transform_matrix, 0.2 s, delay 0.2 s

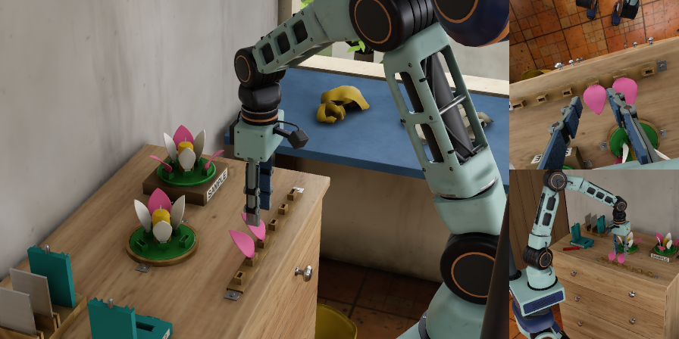R 484 0 88, 0 0 -100, -45 89 0, 47. Base. Camera -387 826 853, 63 -59 -50, -68 -73 0
matrix: -0.893 -0.449 0.005 0.484 -0.449 0.893 -0.002 0.000 -0.003 -0.004 -1.000 0.088; gripper: 0.047
base: 0.000 0.000 0.000

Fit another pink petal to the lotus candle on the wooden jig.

matrix: -0.893 -0.449 0.009 0.484 -0.449 0.893 0.005 -0.001 -0.011 0.000 -1.000 0.066
